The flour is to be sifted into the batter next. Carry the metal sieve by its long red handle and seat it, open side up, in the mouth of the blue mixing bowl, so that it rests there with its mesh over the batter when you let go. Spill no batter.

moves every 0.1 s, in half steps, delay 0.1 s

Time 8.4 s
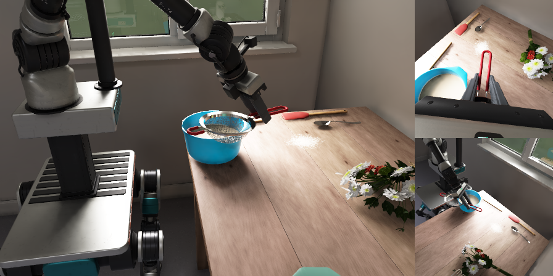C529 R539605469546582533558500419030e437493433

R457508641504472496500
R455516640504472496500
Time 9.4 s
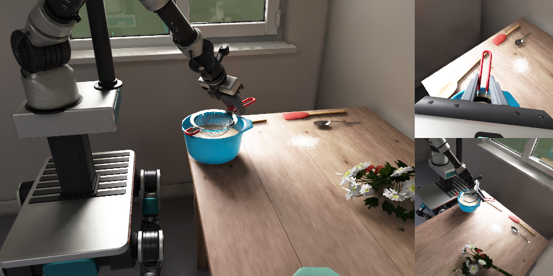C529 R526620511540579547576500434030e450499440

hold
hold
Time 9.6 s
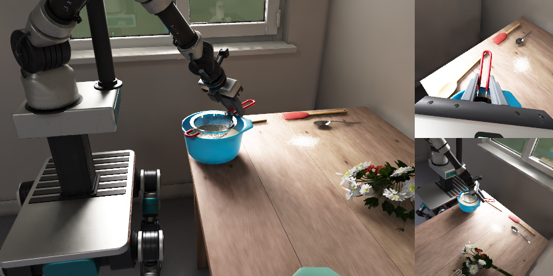C529 R526621512541579547575500434030e451501440

hold
R500502500500500500531
hold
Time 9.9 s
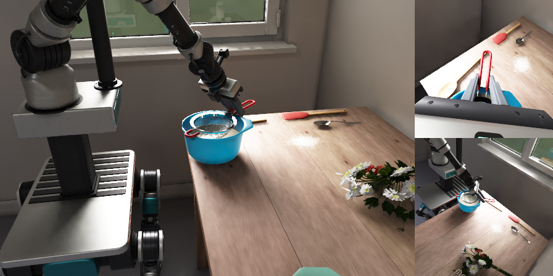C529 R526621512541579547575500434030e451501441

hold
hold
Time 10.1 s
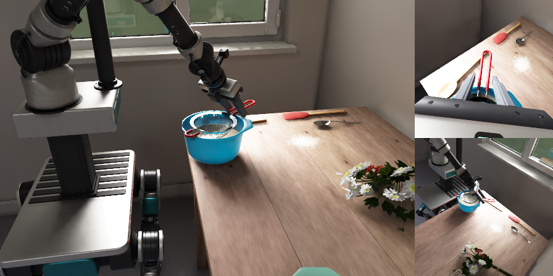C529 R526621512541579547575500434060e451501440

R500498500500500500508
R497484497
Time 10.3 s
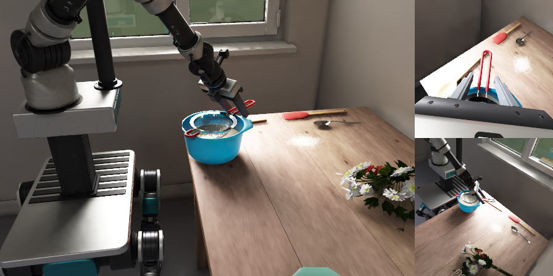C529 R526622512541579547576500434061e452501440

R493464493500500500517
R485432484
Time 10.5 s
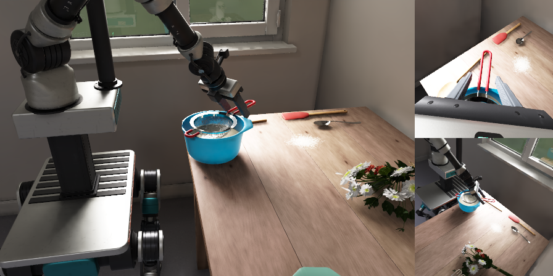C529 R526621512541579547576500434069e451500440

R480406475
R471392466
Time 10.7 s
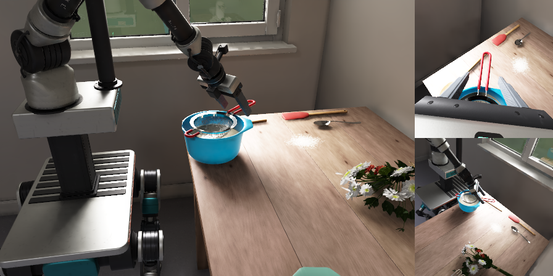C529 R525616511541579547575500434086e448497440

R469392464
R471410469
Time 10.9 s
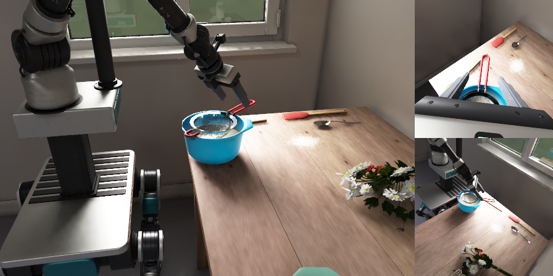C529 R523607508541579546575500434086e440491439

R478434477
R488464487
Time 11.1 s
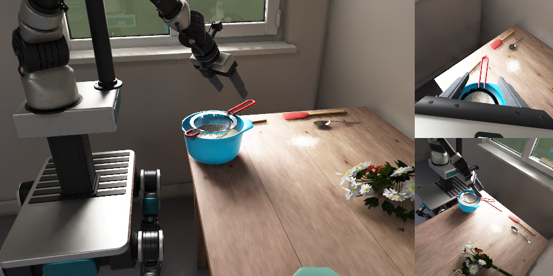C529 R520599505541579546575499434086e433487438

R495484494
hold
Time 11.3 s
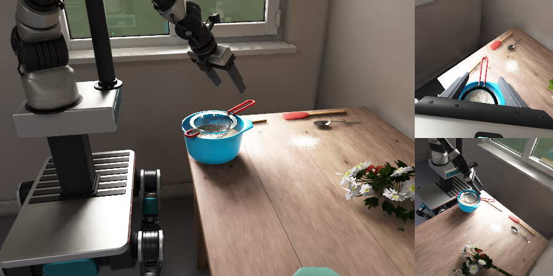C529 R519595503541579546575500434086e429485438

hold
hold
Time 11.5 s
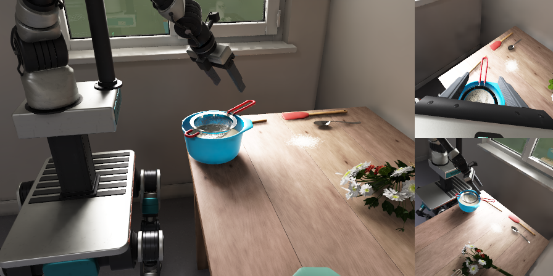C529 R519594503541579546575500434086e428485438

hold
hold
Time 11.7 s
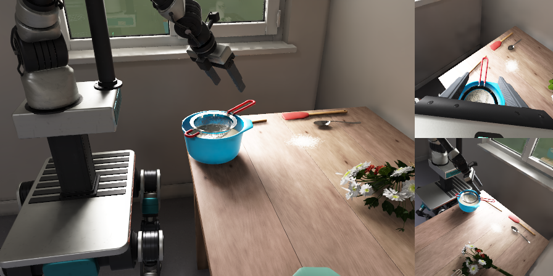C529 R519594503541579547575500434086e428485438

hold
hold
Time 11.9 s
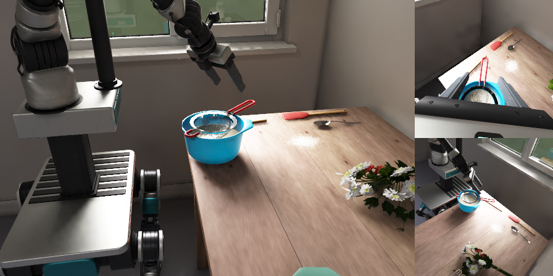C529 R519594503541579547576500434086e428485438

hold
hold
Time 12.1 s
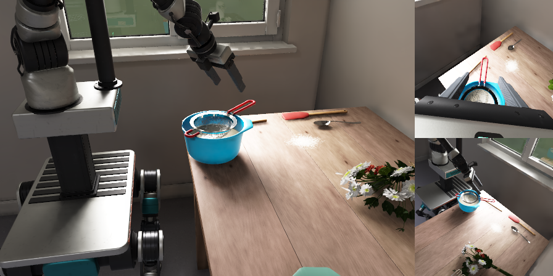C529 R519594503541579547576500434086e428485437

done
